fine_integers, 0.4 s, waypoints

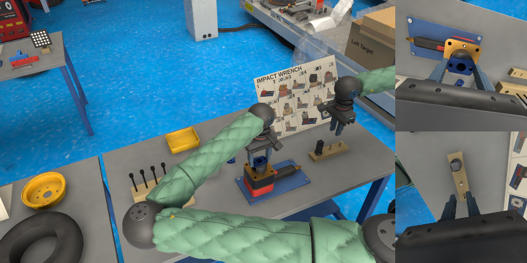R 564 -231 134, 0 0 -100, 98 -19 0, 24. L 599 136 160, -3 0 -100, 19 98 0, 59. Camera 3 675 1035, 66 -33 -67, -52 -85 -9
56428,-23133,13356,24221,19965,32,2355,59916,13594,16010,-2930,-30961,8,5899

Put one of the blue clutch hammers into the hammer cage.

56460,-23149,13342,24170,20021,-97,2355,59917,13590,14410,-2957,-31110,52,4791
